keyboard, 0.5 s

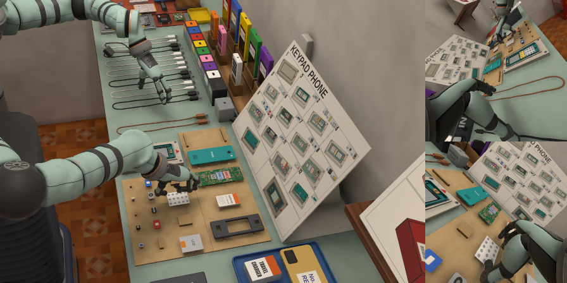R -52 895 807, -1 100 4, 98 0 22, 32, tips 13 9 91, 13 70 92, 5 36 62. L -138 850 1143, 0 100 0, -76 0 66, 81, tips 13 10 103, 18 -89 104, 3 -90 105. Base. Camera 922, 2 67 74, 100 -4 0

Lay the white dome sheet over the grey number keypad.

R> d1 f16 s1 q1
